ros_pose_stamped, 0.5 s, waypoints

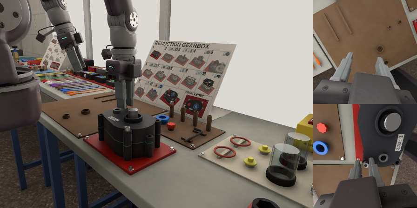R 366 -110 979, 1 -1 -100, -98 -20 -1, 21. L 375 192 1047, 24 -17 -95, -59 -80 -1, 57. Base. Camera 13 -607 1168, 66 69 -30, 73 -69 3
right_pose: {position: {x: 0.3659, y: -0.1103, z: 0.9795}, orientation: {x: -0.775, y: 0.632, z: -0.005, w: 0.000}}
right_gripper: {position: 0.0207}
left_pose: {position: {x: 0.3745, y: 0.1922, z: 1.0469}, orientation: {x: 0.939, y: -0.309, z: 0.145, w: 0.045}}
left_gripper: {position: 0.0567}
base: {forward: 0.0000, left: 0.0000, turn_left: 0.000}

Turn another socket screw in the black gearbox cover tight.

right_pose: {position: {x: 0.3658, y: -0.1099, z: 0.9793}, orientation: {x: -0.991, y: 0.134, z: -0.003, w: 0.000}}
left_pose: {position: {x: 0.3739, y: 0.1918, z: 1.0469}, orientation: {x: 0.939, y: -0.309, z: 0.145, w: 0.044}}
base: {forward: -0.0006, left: -0.0003, turn_left: 0.000}
